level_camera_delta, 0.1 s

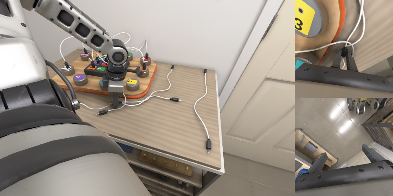R 479 132 -169, 0 100 0, -66 0 75, 110. L -129 385 387, -17 98 -3, 17 0 -99, 17. Base. Head 49 44. Camera 424, 0 69 73, 100 0 0

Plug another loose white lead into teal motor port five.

R500500500 L483493501500513500483 B500500500 E500500
